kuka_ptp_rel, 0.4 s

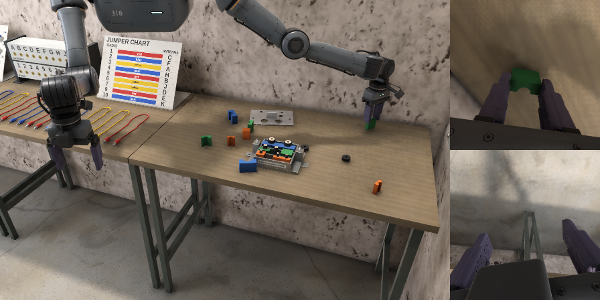R joints 31 -11 -12 81 -7 -114 22, 564 -81 212, 0 0 -100, 0 -100 0, 94. L joints 6 48 93 31 37 -76 82, 16 851 59, 0 1 -100, 51 -86 -1, 38. Torso joints 663. Base. Camera 1354 363 775, -84 -6 -55, -6 100 -3

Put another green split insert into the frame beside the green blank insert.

R: PTP_REL {A1 -0.06, A2 -0.01, A3 -0.02, A4 0.05, A5 0.01, A6 -0.01, A7 0.01}
L: PTP_REL {A1 -6.94, A2 -13.38, A3 -17.59, A4 30.08, A5 19.44, A6 -23.47, A7 -11.85}
L: GRIP(0.0)
